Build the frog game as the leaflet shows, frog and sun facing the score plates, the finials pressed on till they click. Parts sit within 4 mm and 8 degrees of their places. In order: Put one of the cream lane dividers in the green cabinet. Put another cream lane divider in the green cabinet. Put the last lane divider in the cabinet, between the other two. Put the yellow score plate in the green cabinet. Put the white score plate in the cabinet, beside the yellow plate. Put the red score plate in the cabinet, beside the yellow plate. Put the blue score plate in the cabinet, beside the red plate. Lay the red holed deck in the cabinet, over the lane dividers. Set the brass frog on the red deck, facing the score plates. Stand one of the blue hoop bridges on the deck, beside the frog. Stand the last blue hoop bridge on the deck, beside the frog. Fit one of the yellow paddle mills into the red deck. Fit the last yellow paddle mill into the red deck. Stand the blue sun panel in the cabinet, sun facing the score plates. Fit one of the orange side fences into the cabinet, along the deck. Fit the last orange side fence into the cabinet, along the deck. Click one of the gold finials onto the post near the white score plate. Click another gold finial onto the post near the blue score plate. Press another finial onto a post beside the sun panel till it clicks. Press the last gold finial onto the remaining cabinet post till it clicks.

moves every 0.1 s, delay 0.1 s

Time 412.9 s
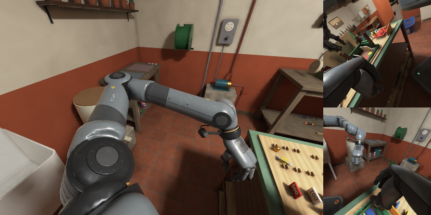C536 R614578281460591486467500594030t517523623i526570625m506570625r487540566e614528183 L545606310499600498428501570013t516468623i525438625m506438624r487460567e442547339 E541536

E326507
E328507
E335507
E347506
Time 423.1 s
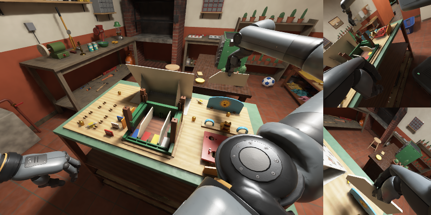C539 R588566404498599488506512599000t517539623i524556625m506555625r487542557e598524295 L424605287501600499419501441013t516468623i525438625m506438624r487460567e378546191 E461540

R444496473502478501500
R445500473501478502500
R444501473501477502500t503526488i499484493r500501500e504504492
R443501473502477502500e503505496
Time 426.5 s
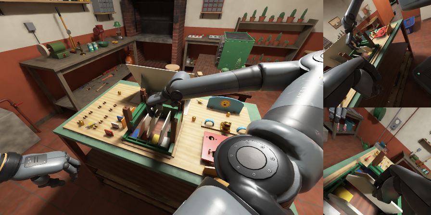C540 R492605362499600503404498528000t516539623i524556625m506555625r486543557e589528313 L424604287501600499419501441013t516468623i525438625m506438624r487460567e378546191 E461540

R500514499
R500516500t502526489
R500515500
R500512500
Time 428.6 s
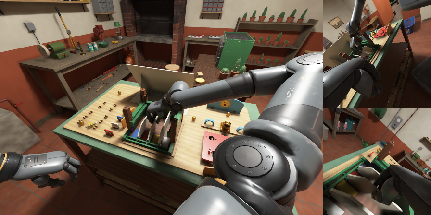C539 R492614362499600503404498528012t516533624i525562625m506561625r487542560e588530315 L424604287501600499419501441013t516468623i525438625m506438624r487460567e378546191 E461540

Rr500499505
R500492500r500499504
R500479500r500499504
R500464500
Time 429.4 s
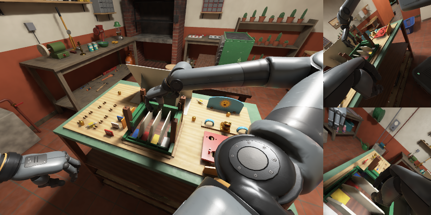C539 R492588362498600503404497528013t517532623i525562625m506562625r487541566e591526309 L424604287501600499419501441013t516468623i525438625m506438624r487460567e378546191 E461540

R500459500
R500473500
R501488501
R500497501
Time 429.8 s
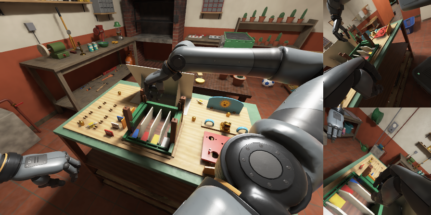C539 R492576362498600503404498528013t517532623i525562625m506562625r487541566e592526308 L424605287502600499419501441013t516468623i525438625m506438624r487460567e378546191 E461540

hold
hold
B501500504
B502500513
B504500528
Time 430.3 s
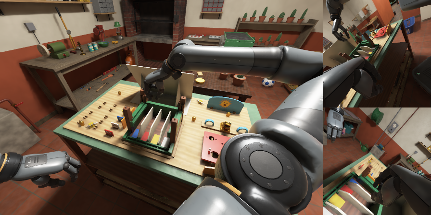C539 R492576362498600503404498528013t517532623i525562625m506562625r487541566e591526309 L424605287501600499419501441013t516468623i525438625m506438624r487460567e378546190 E461540

R498500500 B507500542
R497500499 L498500499 B509500555
B511501563
B512501571
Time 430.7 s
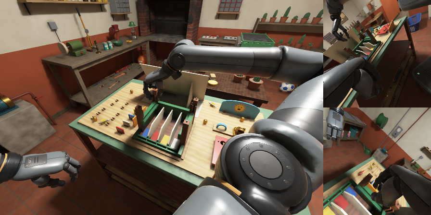C540 R492576362498600503404498528013t517532623i525562625m506562625r487541566e589526311 L424605287501600499419501441013t516468623i525438625m506438624r487460567e379546188 E461540

R499500500501499500500 L499500499 B513501574
B513501575
B513501573
B512501570
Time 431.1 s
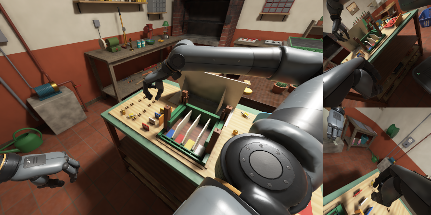C540 R491576362498600504404497527013t517532623i525562625m506562625r487541566e592526308 L424605287501600499419501441013t516468623i525438625m506438624r487460567e378546190 E461540

R500499499 B510501562
R501499499 B509501552
L502500500 B507501540
R502500500500501500500 B505500526
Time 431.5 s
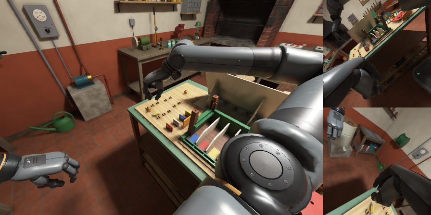C539 R492576362498600504404498527013t517532623i525562625m506562625r487541566e591526310 L424605287502600499419501441013t516468623i525438625m506438624r487460567e379546189 E461540

B502500512
R503500500 L502499500 B505500501
L502499500 B515500493
B528500487
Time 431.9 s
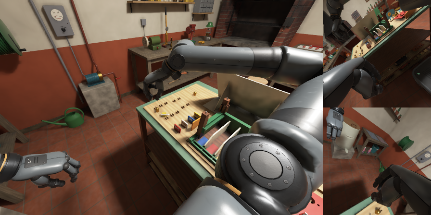C539 R492575362498600504404497528013t517532623i525562625m506562625r487541566e591526309 L424605287501600499419501441013t516468623i525438625m506438624r487460567e377546193 E461540

B540500481
R496503505 B551499477
B558499474
B561499474
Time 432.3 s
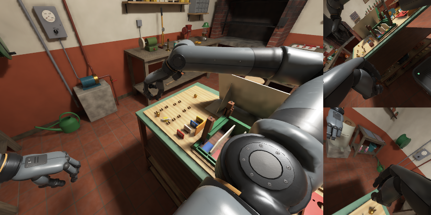C539 R492576362498600504404497528013t517532623i525562625m506562625r487541566e592526308 L424605287501600499419501441013t516468623i525438625m506438624r487460567e378546191 E461540

B562499475
B560499474
B554499476
B546499480
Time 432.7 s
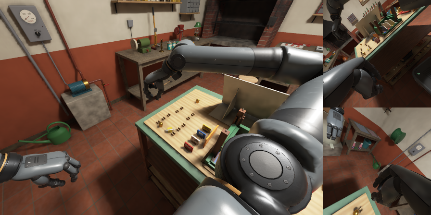C540 R492576362499600503404498528013t517532623i525562625m506562625r487541566e592526309 L425605287502600499419501441013t516468623i525438625m506438624r487460567e377546194 E461540

B535499486
B522500492
B509500497
B500500495
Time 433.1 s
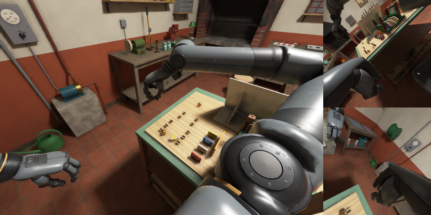C540 R492576362499600503404498528013t517532623i525562625m506562625r487541566e593526307 L425605287502600499419501441013t516468623i525438625m506438624r487460567e379546190 E461540

B495500488
B493500478
L501500501 B492500469
R502500501 B490500460
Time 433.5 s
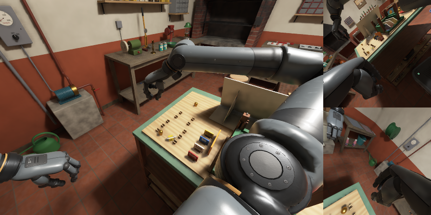C539 R492576362499600504404498528013t517532623i525562625m506562625r487541566e594526307 L425605287502600499419501441013t516468623i525438625m506438624r487460567e378546192 E461540

B487500451
B485500444
L502499499 B484501437
R501500500 B482501432
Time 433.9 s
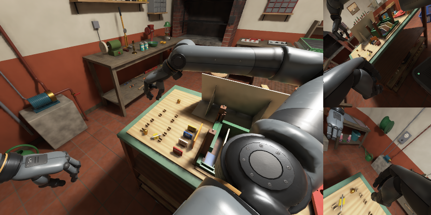C539 R492576362499600504404498528013t517532623i525562625m506562625r487541566e595526305 L425605287502600499419501441013t516468623i525438625m506438624r487460567e378546193 E461540

L500500501 B481501426
R501500500 B480501423
B479501420
B478502418
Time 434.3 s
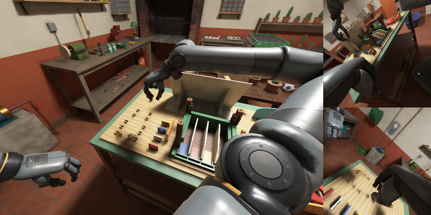C540 R493576362499600503404498528013t517532623i525562625m506562625r487541566e596526304 L425605288502600499419501441013t516468623i525438625m506438624r487460567e379546194 E461540

B478502417
B478502418
L500500500 B479502420
B480502423
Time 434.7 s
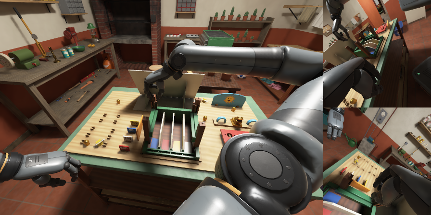C540 R493576362498600503404497528013t517532623i525562625m506562625r487541566e596526304 L425605288501600499419501441013t516468623i525438625m506438624r487460567e378546194 E461540

B481502427
B482501433
R499500499 B483501438
L499500499 B484501443
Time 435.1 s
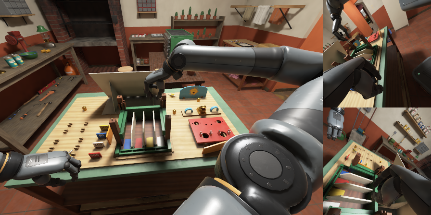C540 R493576362498600503404497528013t517532623i525562625m506562625r487541566e595526305 L425605288501600499419501441013t516468623i525438625m506438624r487460567e378546193 E461540

B487501450
R499500500 B489501459
B492501468
B494501477
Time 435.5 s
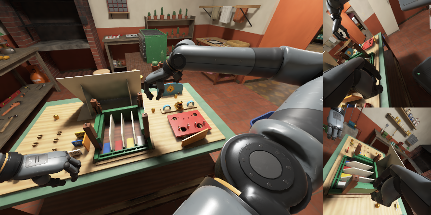C539 R492576362498600504404497528013t517532623i525562625m506562625r487541566e593526306 L425605288501600499419501441013t516468623i525438625m506438624r487460567e378546192 E461540

R498500500 L498500499 B496500485
R498500500
hold
R499500500
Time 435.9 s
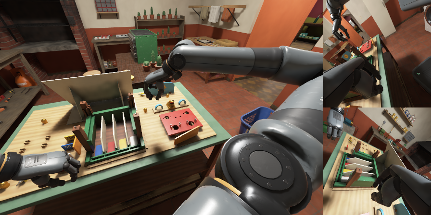C539 R492576362498600504404497528013t517532623i525562625m506562625r487541566e592526308 L424605287501600499419501441013t516468623i525438625m506438624r487460567e378546191 E461540

hold
hold
hold
L497486503500496500500t500504500i500496499m500495500
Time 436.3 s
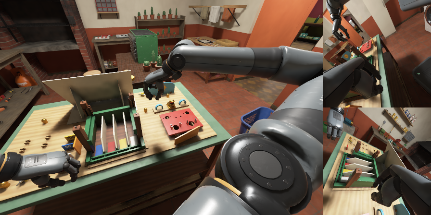C539 R492576362498600504404498528013t517532623i525562625m506562625r487541566e592526308 L424605287501600499419501441013t516468623i525438625m506438624r487460567e378546191 E461540

L493475507499490501500
L487482513498482501500i500496500
L482497519498475501500
L478506523498471502500
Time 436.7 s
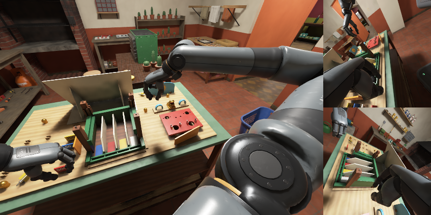C539 R492576362498600504404498528013t517532623i525562625m506562625r487541566e592526308 L420598292501600497432498426021t516472623i525434624m506434624r487460567e379543191 E461540

L476509526498470502500
L473509534498470502500
L471508542497472501500e498508534
L469508549497474501500e500509543
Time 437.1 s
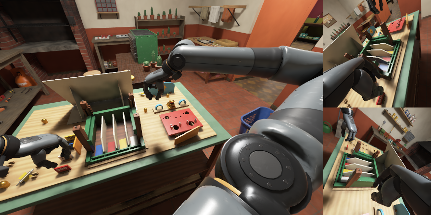C539 R492576362499600504404498528013t517532623i525562625m506562625r487541566e592526308 L408602307501600492475492403022t516472623i525434625m506434624r487460567e378546201 E461540

L468507554498477501500e503511547
L469507555499478501500e507510549
L468507555499478501500e511509551
L469509554498479501500e516507554
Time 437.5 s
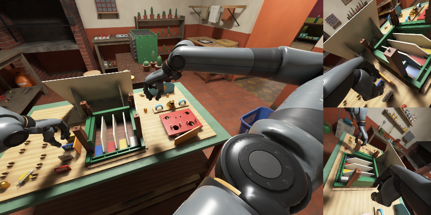C540 R492576362499600504404498528013t517532623i525562625m506562625r487541566e592526308 L396605327503599489505489401022t516472623i525434625m506434624r487460567e379549216 E461540

L471513551498480501500e521508552
L481522535499486501500e518513536
Re500498500 L491530517500493501500e511514518
L496523504
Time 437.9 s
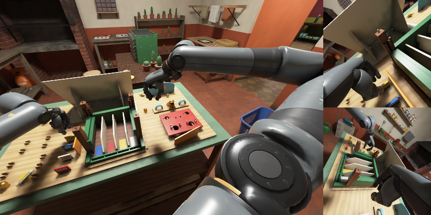C540 R492577362498600503404497528013t517532623i525562625m506562625r487541566e592526307 L386615345505599487529486405022t516472623i525434625m506434624r487460567e388555237 E461540

hold
hold
hold
hold
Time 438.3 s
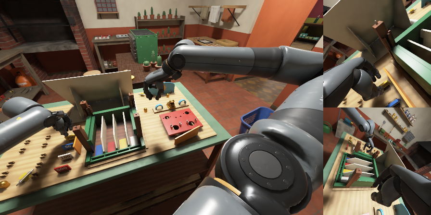C539 R492576362498600504404498528013t517532623i525562625m506562625r487541566e592526308 L386616346504599487529487405022t516472623i525434625m506434624r487460567e388555238 E461540

hold
hold
hold
L498509501500499500500
L496518501500498500500
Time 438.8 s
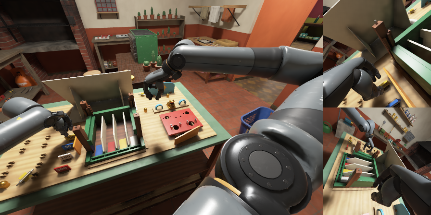C539 R492576362498600504404498528013t517532623i525562625m506562625r487541566e592526308 L385617346504599487530487406022t516472623i525434625m506434624r487460567e388556238 E461540

L497521501
L499517501
L500510500500500501500
hold
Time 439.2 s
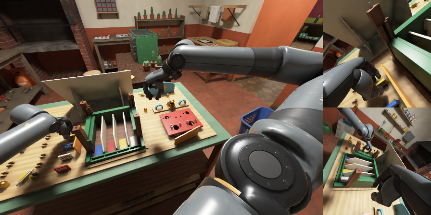C540 R492576362499600504404498528013t517532623i525562625m506562625r487541566e592526308 L384624346504599487531486406022t516472623i525434625m506434624r487460567e389560239 E461540

hold
Lt501498500i500503500m500502500
L500500500t501495500i500505500m500504500
Li500505500m500504500
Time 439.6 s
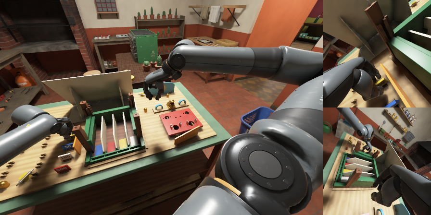C539 R492576362498600504404498528013t517532623i525562625m506562625r487541566e592526308 L384624346504599487531487406018t517470623i525436625m506435624r487460567e389560239 E461540

Lt500496500i499505500m500504500
Lt500497500i499505500m500504500
Lt500497500i499506500m500504500
Lt500497500i499506500m500504500
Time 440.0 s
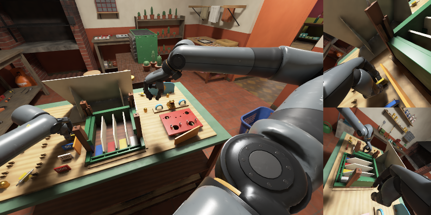C539 R492576362498600504404498528013t517532623i525562625m506562625r487541566e592526308 L384624346504599487531487406008t517466623i524442625m506440624r487460567e389560239 E461540

Lt500496500i499506499m500505500
Lt500501500i500501499m500505500
Lm500505500
Lt500498500i500502500m500500499
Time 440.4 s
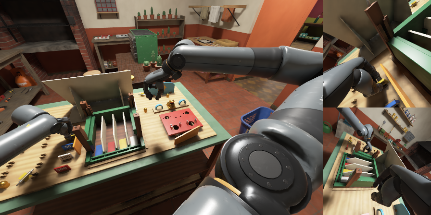C539 R492576362498600504404498528013t517532623i525562625m506562625r487541566e592526308 L384624346504599487531487406005t517466624i524445624m506445625r487460567e389560239 E461540

Lt500492498i500504499m500500499r500500499
Lt501487496i499506498m500502498r500500497
Lt501486495i499507497m500505498
L500499499t501488496r500500497
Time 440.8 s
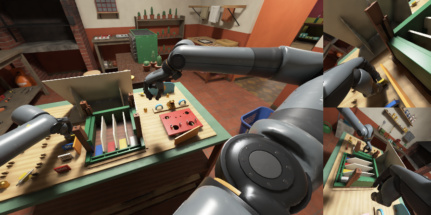C540 R492576362498600504404498528013t517532623i525562625m506562625r487541566e592526308 L384624346504599487531487406002t517463623i524445625m506445624r487460564e389560239 E461540

L500494499i499508497r500500497
L500488500r500500497
L500484500r500500497
L500486499
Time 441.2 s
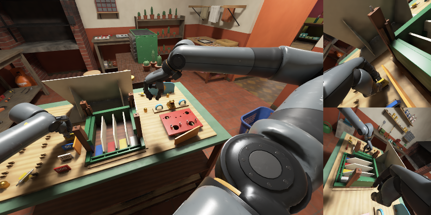C539 R492576362498600504404498528013t517532623i525562625m506562625r487541566e592526308 L384620346504599488531487406002t516463623i524445625m506445624r487460561e389558238 E461540

L500492499t502489497r500500497
L500497500
hold
Lr500499499
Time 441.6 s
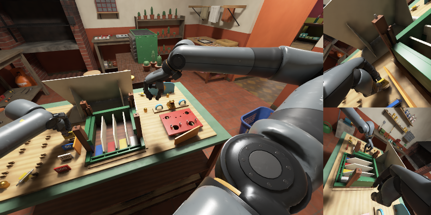C540 R492576362499600504404498528013t517532623i525562625m506562625r487541566e592526308 L384618346504599487531487406002t517463623i524445625m506445624r487460558e389557238 E461540

L501497500
L501484500
L501469500r500499499e498483500
L504454501
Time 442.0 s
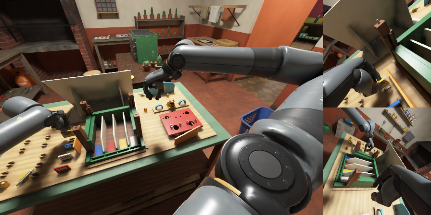C540 R492576362499600504404498528013t517532623i525562625m506562625r487541566e592526308 L385612346504599487531487406002t517463623i524445625m506445624r487459557e388554238 E461540

L510447501
L526453504501500500500
L542466506502500500500
L553482506502500501500e506488509
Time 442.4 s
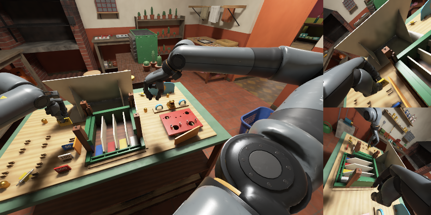C539 R492576362499600504404498528013t517532623i525562625m506562625r487541566e592526308 L395592348504599489531489406002t517463623i524445625m506445624r487458557e389546239 E461540

L558493504502501501500
L560499497502501501500
L559500490
L556500481502500500500
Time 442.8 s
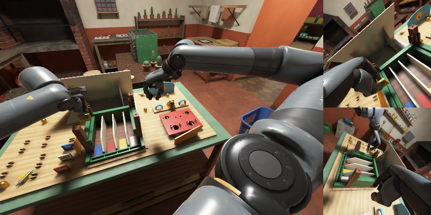C540 R492576362498600503404498528013t517532623i525562625m506562625r487541566e592526308 L420591347502600492531492405002t517463623i524445625m506445624r487458557e391544242 E461540

L554501474502500500500
L552502470502500500500e500496499
L550505470501500501500e502498503
L544514473e502506505
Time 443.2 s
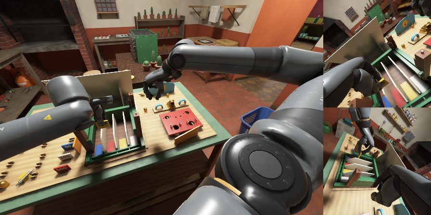C539 R492575362498600504404498528013t517532623i525562625m506562625r487541566e592526308 L443591335501600496531496405002t517463623i524445625m506445624r487458557e391543242 E461540

L539524476500500500500e505511508
Re500501500 L527535483e504516506
L516540490e504520505
L508540495e502521502
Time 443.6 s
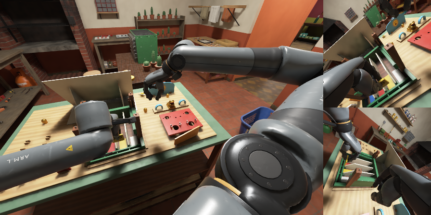C539 R492576362498600504404498528013t517532623i525562625m506562625r487541566e592526308 L455605327500600496531496405001t517463623i524445625m506445624r487458557e393550245 E461540

L503535498501500500500e502518501
L500521499501500500500e500510499
hold
hold
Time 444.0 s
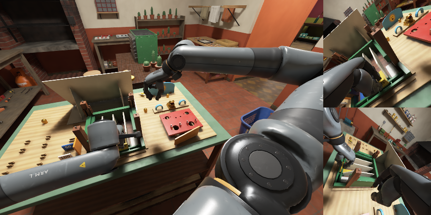C539 R492576362499600503404498528013t517532623i525562625m506562625r487541566e592526308 L456615326500600497531497405001t517463623i524445625m506445624r487458557e393555245 E461540

hold
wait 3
L500504501
L499508502500499501500
L499511501
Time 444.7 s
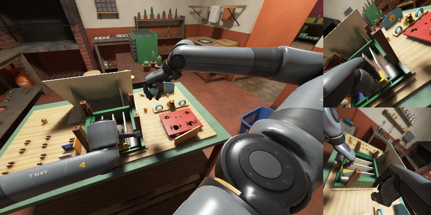C539 R492576362498600504404498528013t517532623i525562625m506562625r487541566e592526308 L456615326500600497531497405001t517463623i524445625m506445624r487458557e393555245 E461540

L499513500
L500511500
L500508500
L500504500
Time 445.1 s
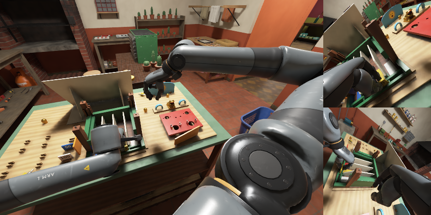C539 R492576362498600504404498528013t517532623i525562625m506562625r487541566e592526308 L456621327500600497532497405001t517463623i524445625m506445624r487458557e394558246 E461540

hold
Lt503490497i499509497r500499500
hold
hold
